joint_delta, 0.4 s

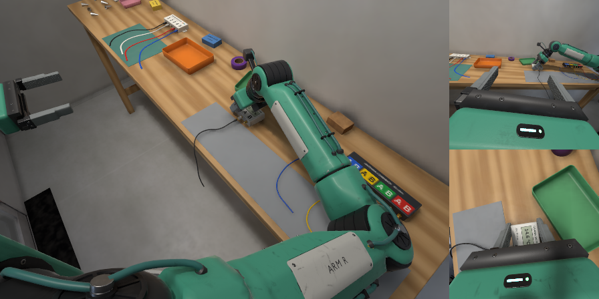R joints 41 49 -38 96 66 -67 168, 687 -304 802, 45 38 -81, 65 -76 1, 54. L joints 44 61 -58 140 14 -24 -130, 498 81 991, 62 -78 -10, -79 -61 -6, 110. Torso joints 546. Camera 115 -359 1339, 59 13 -80, 13 -99 -7

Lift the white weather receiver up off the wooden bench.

R501501501500501499500490 L501498499499500499500500
